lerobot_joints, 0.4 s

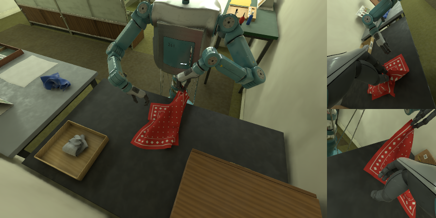R joints 51 33 -52 88 85 -78 -62, 453 -121 63, 0 0 -100, -19 98 0, 42, tips 15 18 124, 21 75 125, 4 75 125. L joints 51 45 -42 134 68 -83 10, 377 115 208, 0 0 -100, -50 87 0, 0, tips 15 -37 125, 22 -50 126, 4 -47 126. Torso joints 322. Base. Camera 945 238 781, -55 -23 -80, -38 92 0
{"right_j1.pos": 51.1, "right_j2.pos": 32.5, "right_j3.pos": -51.8, "right_j4.pos": 87.9, "right_j5.pos": 85.0, "right_j6.pos": -78.3, "right_j7.pos": -62.0, "right_grip.pos": 44, "right_thumb_x.pos": 15.2, "right_thumb_y.pos": 18.1, "right_thumb_z.pos": 124.1, "right_index_x.pos": 21.0, "right_index_y.pos": 74.6, "right_index_z.pos": 125.1, "right_middle_x.pos": 4.1, "right_middle_y.pos": 75.2, "right_middle_z.pos": 125.0, "left_j1.pos": 51.0, "left_j2.pos": 44.8, "left_j3.pos": -41.7, "left_j4.pos": 134.1, "left_j5.pos": 67.6, "left_j6.pos": -82.8, "left_j7.pos": 10.4, "left_grip.pos": 0, "left_thumb_x.pos": 15.3, "left_thumb_y.pos": -36.7, "left_thumb_z.pos": 125.1, "left_index_x.pos": 22.1, "left_index_y.pos": -49.9, "left_index_z.pos": 125.6, "left_middle_x.pos": 4.2, "left_middle_y.pos": -47.4, "left_middle_z.pos": 125.6, "t1.pos": 322.0, "forward.pos": 0.0, "left.pos": 0.0, "turn_left.pos": 0.0}

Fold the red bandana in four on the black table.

{"right_j1.pos": 47.3, "right_j2.pos": 26.5, "right_j3.pos": -56.5, "right_j4.pos": 91.4, "right_j5.pos": 79.5, "right_j6.pos": -74.8, "right_j7.pos": -59.2, "right_grip.pos": 43, "right_thumb_x.pos": 15.2, "right_thumb_y.pos": 19.1, "right_thumb_z.pos": 124.1, "right_index_x.pos": 21.1, "right_index_y.pos": 74.4, "right_index_z.pos": 125.1, "right_middle_x.pos": 4.1, "right_middle_y.pos": 75.3, "right_middle_z.pos": 124.9, "left_j1.pos": 51.0, "left_j2.pos": 44.7, "left_j3.pos": -41.7, "left_j4.pos": 134.1, "left_j5.pos": 67.5, "left_j6.pos": -82.8, "left_j7.pos": 10.4, "left_grip.pos": 0, "left_thumb_x.pos": 16.0, "left_thumb_y.pos": -46.7, "left_thumb_z.pos": 122.2, "left_index_x.pos": 20.9, "left_index_y.pos": -43.3, "left_index_z.pos": 123.5, "left_middle_x.pos": 4.5, "left_middle_y.pos": -43.8, "left_middle_z.pos": 123.7, "t1.pos": 322.0, "forward.pos": 0.2, "left.pos": 0.0, "turn_left.pos": 0.0}
